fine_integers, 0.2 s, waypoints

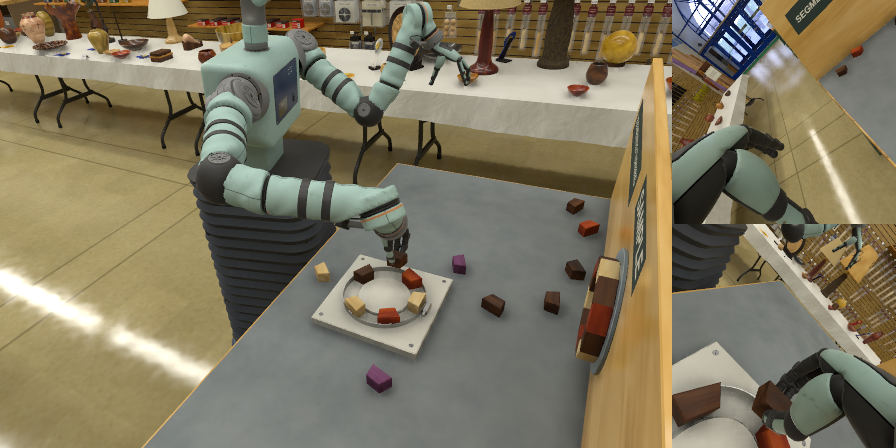R 447 -424 79, 0 0 -100, 26 97 0, 20, tips 13 24 104, 17 56 105, 4 57 105. L 520 210 238, 0 0 -100, -100 0 0, 81, tips 13 10 103, 18 -89 104, 3 -90 105. Base. Camera 551 -1176 676, -24 79 -56, 97 24 -8
44700,-42448,7884,-4083,-31130,-31,1972,1260,2393,10380,1705,5583,10505,386,5668,10465,51981,20960,23811,22217,-22205,-56,8060,1275,1033,10331,1780,-8904,10426,346,-8953,10525,0,0,0

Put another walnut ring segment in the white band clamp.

44788,-42345,6503,-4128,-31073,39,495,1459,4222,9739,1669,4212,10084,409,5016,10251,51961,20939,23835,22208,-22199,-34,8060,1275,1033,10331,1780,-8904,10426,346,-8953,10525,9,-18,1
